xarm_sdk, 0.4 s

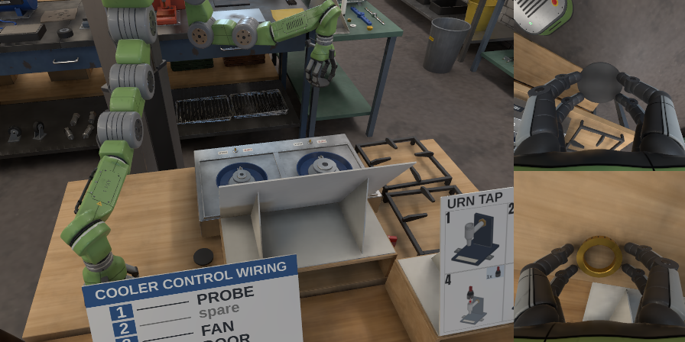R 281 -745 16, 0 1 -100, 71 70 0, 72, tips 19 -44 147, 18 44 146, -18 45 146, -18 -44 147. L 551 266 164, 0 -1 -100, 51 86 0, 49, tips 19 32 146, 18 -33 147, -18 -32 147, -18 35 146. Base. Camera 793 -1088 880, -27 70 -66, 94 35 -1
right.set_servo_cartesian([281.1, -745.1, 16.1, 179.8, -0.3, 134.7])
right.set_gripper_position(487)
right.move_thumb(18.8, -44.3, 146.7)
right.move_index(18.4, 44.0, 146.3)
right.move_middle(-18.4, 44.6, 146.4)
right.move_ring(-18.4, -44.3, 146.5)
left.set_servo_cartesian([551.2, 265.7, 164.2, -179.8, 0.4, 149.5])
left.set_gripper_position(332)
left.move_thumb(19.0, 32.2, 146.0)
left.move_index(18.4, -33.0, 146.7)
left.move_middle(-18.4, -32.3, 146.6)
left.move_ring(-18.4, 34.5, 146.5)
base.move(0.0, 0.0, 0.0)

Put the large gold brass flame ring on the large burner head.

right.set_servo_cartesian([281.1, -744.6, 13.5, 179.9, 0.0, 134.7])
right.set_gripper_position(390)
right.move_thumb(18.8, -36.1, 146.7)
right.move_index(18.4, 36.2, 146.3)
right.move_middle(-18.4, 36.7, 146.4)
right.move_ring(-18.4, -37.5, 146.4)
left.set_servo_cartesian([550.9, 266.1, 165.0, -179.8, 0.4, 149.6])
left.set_gripper_position(232)
left.move_thumb(18.0, 16.2, 142.0)
left.move_index(18.4, -7.2, 139.4)
left.move_middle(-18.4, -7.4, 139.4)
left.move_ring(-18.4, 8.5, 139.5)
base.move(-0.1, 0.0, 0.0)
